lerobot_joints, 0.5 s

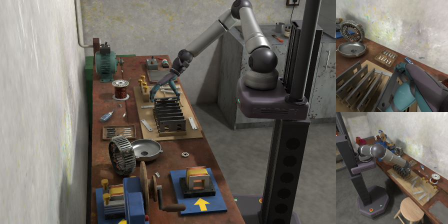R joints 77 66 49 102 0 25 -61, 477 -160 117, -8 36 -93, 96 29 4, 96, tips 16 -17 119, 21 115 118, 4 111 121, -13 110 120, -28 105 102. Torso joints 735. Base. Camera 387 1650 994, 4 -89 -46, -100 -5 2
{"j1.pos": 77.4, "j2.pos": 65.6, "j3.pos": 49.2, "j4.pos": 102.1, "j5.pos": 0.4, "j6.pos": 25.2, "j7.pos": -61.4, "grip.pos": 100, "thumb_x.pos": 15.6, "thumb_y.pos": -17.1, "thumb_z.pos": 119.4, "index_x.pos": 20.7, "index_y.pos": 115.3, "index_z.pos": 118.0, "middle_x.pos": 4.0, "middle_y.pos": 110.8, "middle_z.pos": 121.2, "ring_x.pos": -12.7, "ring_y.pos": 110.0, "ring_z.pos": 119.9, "little_x.pos": -27.5, "little_y.pos": 104.9, "little_z.pos": 101.8, "t1.pos": 735.4, "forward.pos": 0.0, "left.pos": 0.0, "turn_left.pos": 0.0}

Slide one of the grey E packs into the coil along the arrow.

{"j1.pos": 65.6, "j2.pos": 55.7, "j3.pos": 39.4, "j4.pos": 115.1, "j5.pos": -3.7, "j6.pos": -3.8, "j7.pos": -60.8, "grip.pos": 100, "thumb_x.pos": 13.6, "thumb_y.pos": -11.1, "thumb_z.pos": 121.4, "index_x.pos": 21.6, "index_y.pos": 105.7, "index_z.pos": 121.8, "middle_x.pos": 3.9, "middle_y.pos": 109.6, "middle_z.pos": 121.4, "ring_x.pos": -12.6, "ring_y.pos": 104.7, "ring_z.pos": 121.5, "little_x.pos": -28.2, "little_y.pos": 107.1, "little_z.pos": 99.6, "t1.pos": 735.5, "forward.pos": 0.0, "left.pos": -0.1, "turn_left.pos": 0.0}
